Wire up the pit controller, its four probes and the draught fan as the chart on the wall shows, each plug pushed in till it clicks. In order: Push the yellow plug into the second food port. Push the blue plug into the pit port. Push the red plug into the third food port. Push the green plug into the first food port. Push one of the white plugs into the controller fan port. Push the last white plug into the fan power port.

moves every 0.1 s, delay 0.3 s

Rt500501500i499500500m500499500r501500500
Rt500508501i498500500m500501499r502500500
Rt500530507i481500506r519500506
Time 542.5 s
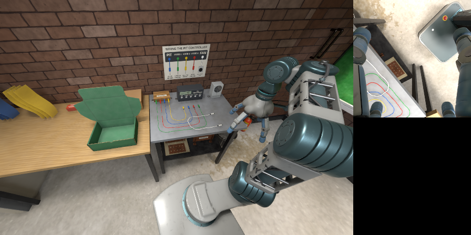C546 R585604341500600500408500461160t500407658i593500658m500593658r407500658e569548280

Rt500534506i481500506m500499499r519500506
Rt500529503i481500505r519500505
Rt500518498i483500503m500497500r520500503
Rt500513496i487500501m500495500r520500502
Rt500511496i490500501m500494501r520500501
Rt500510496i492500500m500494501r520500500
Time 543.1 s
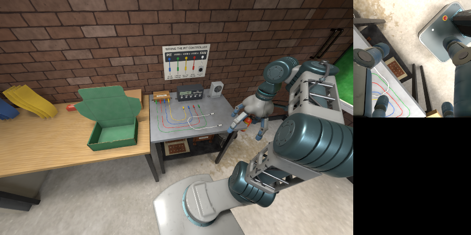C546 R585604341500600500408500461131t500442664i575500663m500592657r425500663e569548280

Ri493500499m500493500r520500498
Rm500494500r519500497
Ri495500498m500494500r519500496
Ri494500499m500493500r519500495
Ri494500498m500493500r518500494
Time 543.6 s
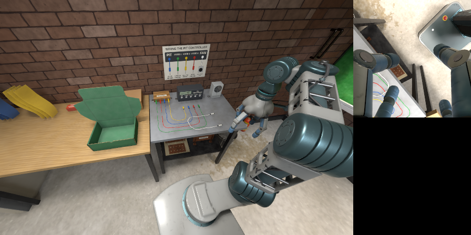C546 R585604341500600500408500461105t500460658i558500664m500584658r455500665e569548280

Ri493500498m500494500r518500493 B501500499
Ri494500498r517500492 B506500491
Ri494500498r517500491 B515500477
Ri494500498r516500490 B525499461
Ri494500497r515500489 B533498449
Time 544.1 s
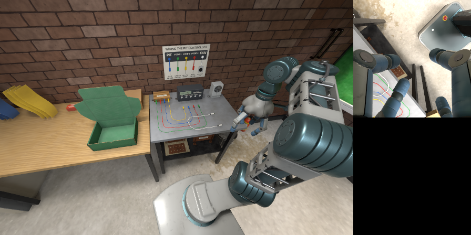C546 R585604341500600500408500461093t500461658i548500662m500573657r486500656e568548281

R501500500i495500497r514500488 B540498439
Ri497500498r514500488 B545497434
Rr513500487 B548497429
Rr510500488 B547497429
Rr506500491 B545497433
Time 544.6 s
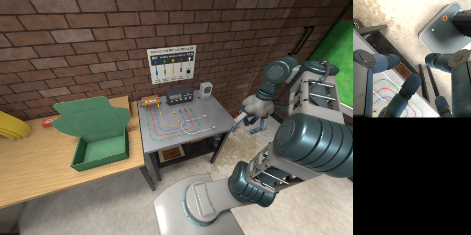C546 R585604341500600500408500461093t500461658i540500658m500573657r508500642e568548281

Rr504500492 B541498440
R500500500r502500493 B535498450
Rr502500494 B526499462
Rr501500494 B517499476
R500500499r501500494 B507500491
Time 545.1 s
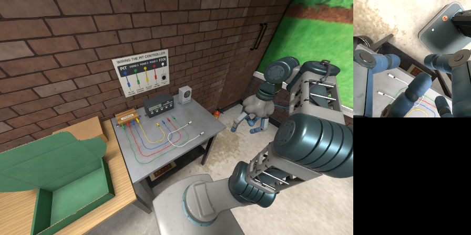C546 R585604341500600500408500461092t500461658i539500657m500573657r522500626e569548280

R499500500r501500494
Rr501500494
Rr501500494
Rr500500494
Rr500500494
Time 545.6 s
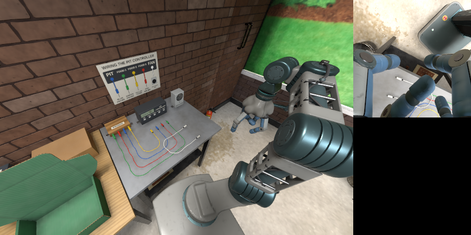C546 R585604341500600500408500461092t500461658i539500657m500573657r524500616e569548280

Rr500500494
Rr500500494
Rr499500494
Rr499500494
Rr499500495
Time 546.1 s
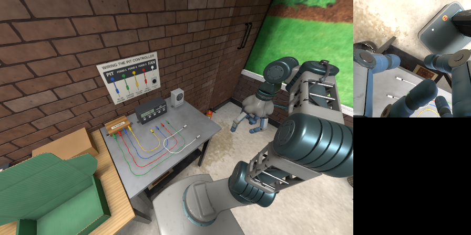C546 R585604341500600500408500461092t500461658i539500657m500573657r525500607e569548280

Ri493500502m500481501
Ri488500499m500484502r500500498
Ri483500494m500487502
Ri483500494m500484500
Ri483500493m500484499
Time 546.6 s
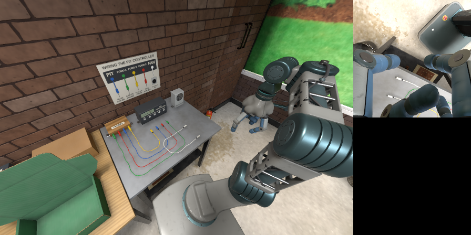C546 R585604341500600500408500461088t500461658i538500658m500569658r524500599e569548280

Ri484500492m500484499
Ri484500491m500486499
Ri485500490m500487499
Ri486500489m500487498
Ri487500489m500487498
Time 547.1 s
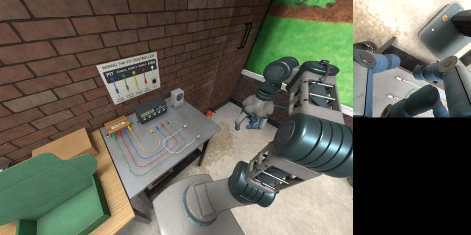C546 R585604341500600500408500461063t500461658i513500650m500543659r524500598e569548280

Ri488500488m500487497
Ri488500487m500487497
Ri490500488m500487496
R498500501i492500490m500488496
R491502509502498502500i494500493m500488495
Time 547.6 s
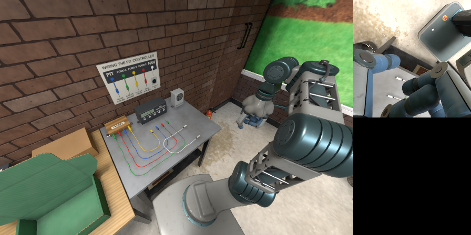C546 R585604341500600500408500461043t500461658i492500634m500524656r524500598e569548280

R482504518503497505500m500488495
R472507526505495508500m500488495
R465508531506494510500m500489495
R461507532506495511500
R459507532506495511500
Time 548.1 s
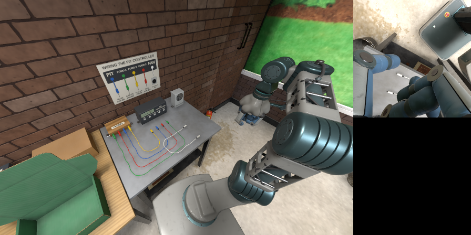C546 R581605345497600502409498459025t500461658i485500626m500505650r523500596e569548282

R457507531505495511500
R456506529505496511500m500498498
R455505529505497511500
R455505527505497510500
R453506526504498510500e499502518
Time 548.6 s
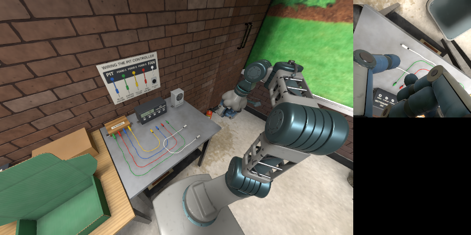C546 R560609361478597510415486449017t500461658i484500626m500497647r523500596e569548291

R453507525503498510500e498502519
R453507523503498510500
R452508522502499509500
R451509520502499508500
R451511519501500508500
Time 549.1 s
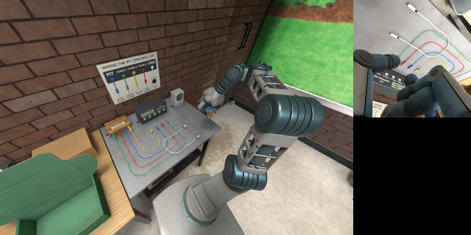C546 R536612376460591514421474444017t500461658i484500625m500497646r523500596e567549302

R451513518501500507500
R451515517501501505500
R451517514501501504500
R451519512500501503500
R452523510
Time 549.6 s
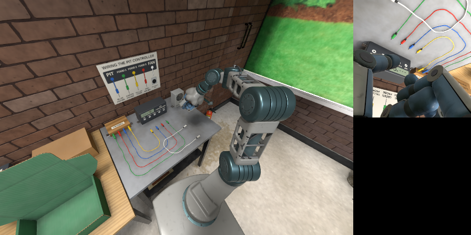C546 R510617386448584514427464442017t500461658i484500625m500497646r523500596e561550313

R453525508500501500500
R453525504500502498500
R452525502501502496500
R451526498502501493500
R452526494502501490500
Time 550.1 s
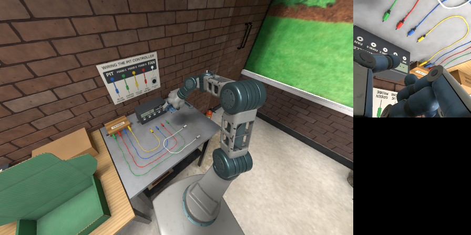C546 R484628392445582514428461443017t500461658i484500625m500497646r523500596e550552325

R456529490505501485500
R461533486508500481500e453507501
R470535483511499477500e451509496
R481536483514499475500
R491536485517498475500
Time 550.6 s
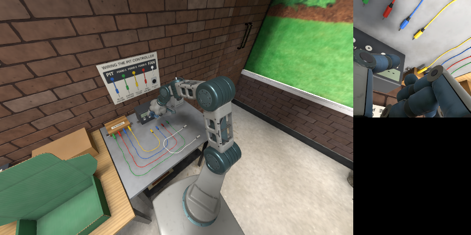C546 R460643390458589517422474443017t500461658i484500625m500497646r523500596e531554331

R496536489519498476500
R500535493520497478500
R501533496520497481500
R501527498517497486500
R501520499512498491500
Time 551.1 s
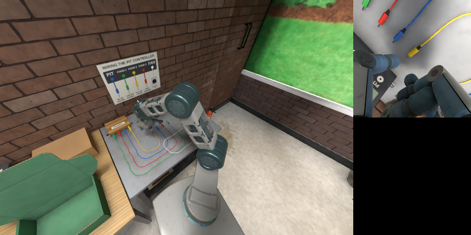C546 R452662384495592539423521440016t500461658i484500625m500497646r523500596e505560328

R501511499507499495500
hold
hold
hold
R500509503500501500500
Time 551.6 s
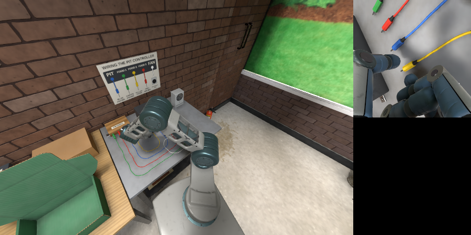C546 R453674383512579560434551445016t500461658i484500625m500497646r523500596e485570323

R500516505500503500500
R500518505
R500515503
R501511501
R500507501
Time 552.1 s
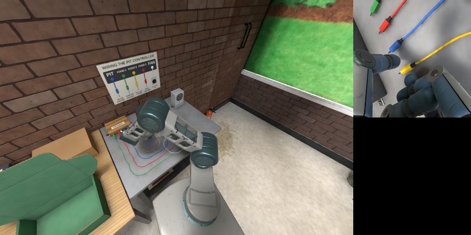C546 R453677384513579560433552447016t500461658i484500625m500497646r523500596e482573324

R500503500
Rm500497499
Rm500497499
Rm500496499
hold
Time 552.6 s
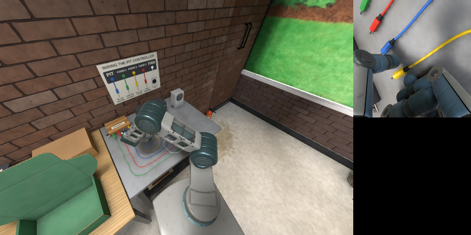C546 R453682385513579560432552448015t500461658i484500625m500495645r523500596e480576325

Rt500508503m500500501
Rm500491491
Rt500510502m500490491
Rt500514499
Rt500516497m500491492
Rt500517496
R499502500499500500500t500520493
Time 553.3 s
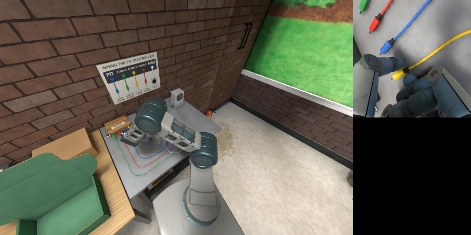C546 R453682385513579560432552448006t500469661i484500624m500494645r523500595e480576325

Rt500523491
R499503499t500525488
Rt500525488
Rt500525488
Rt500525488
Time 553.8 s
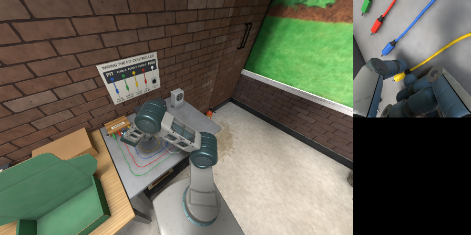C546 R453682385514578560432552448002t500475662i484500624m500496646r523500595e479576326

hold
R499503499
R499501499
R499497499
R499491500
R501485502499499501500
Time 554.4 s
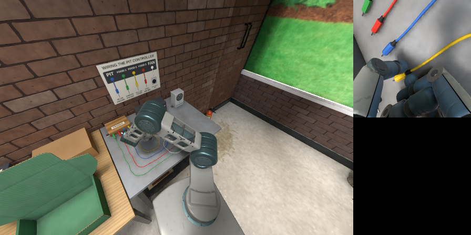C546 R453681385514578561432552448002t500476661i484500625m500497646r523500596e479576325

R505476505496498504500
R509469509493497507500
R516470517490496509500
R522476524488495511500
R526485529487495512500
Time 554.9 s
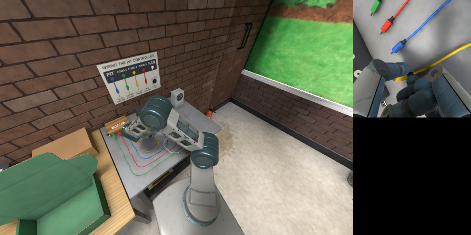C546 R454674386510581557432547444001t500481660i484500625m500501649r523500596e485570326

R526493532487495512500
R521501536487494512500
R515506540488495511500
R507508536492496508500e515518530
R498509528496498505500
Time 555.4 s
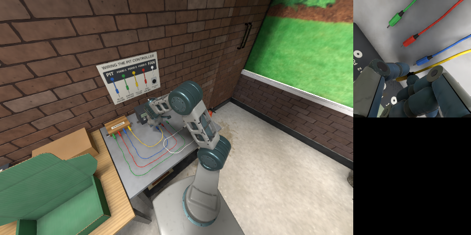C546 R464665399489591539430521431001t500481660i484500625m500501649r523500596e511561334

R494507518
R493506512
hold
R499501502
R500500500
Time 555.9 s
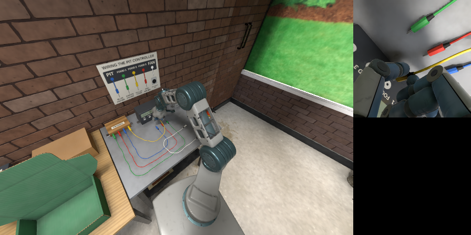C546 R465669414478593529432507427001t500481660i484500625m500501649r523500596e516568348

hold
hold
R499499500501499500500
R498498501
R497497502502498501500
R497497502502498501500
